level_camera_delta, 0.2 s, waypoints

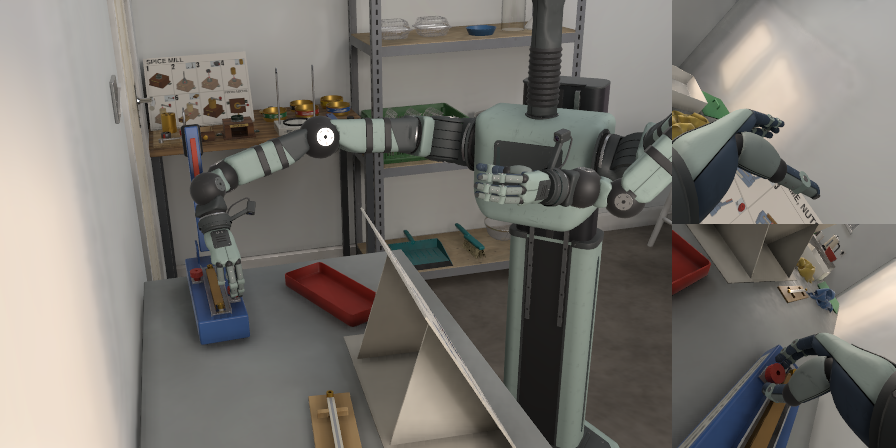R -227 670 1353, 2 100 1, 33 0 -95, 31, tips 13 17 104, 20 61 105, 6 61 105, -8 34 55. L 224 399 1191, -97 -17 19, 17 10 98, 81, tips 13 10 103, 18 -89 104, 3 -89 105, -11 -90 102. Base. Camera 755, -1 37 93, 100 4 0

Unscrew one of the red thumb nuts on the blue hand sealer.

R500500500499499501500t499500500i500500500m500501500r500500500 L500500500 B500500500
